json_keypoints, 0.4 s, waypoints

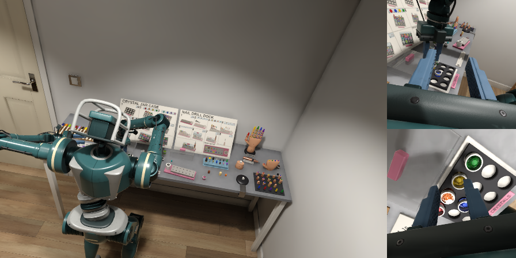R 433 25 58, 1 0 -100, -70 -71 0, 35. L 329 242 187, 26 -97 1, -97 -26 1, 44. Base. Camera -843 -384 1369, 78 -2 -63, 10 -98 16
{"right": {"points": [432.8, 24.8, 177.7, 452.6, 44.2, 57.8, 414.3, 5.4, 57.6]}, "left": {"points": [297.9, 358.3, 186.3, 297.8, 234.2, 187.3, 359.3, 250.4, 186.6]}, "base": [0.0, 0.0, 0.000]}

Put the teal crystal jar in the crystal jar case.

{"right": {"points": [489.7, -130.3, 169.7, 509.2, -111.2, 49.8, 470.9, -150.0, 49.7]}, "left": {"points": [298.0, 358.2, 186.6, 298.0, 234.0, 187.6, 359.4, 250.3, 186.8]}, "base": [0.0, -0.1, 0.000]}
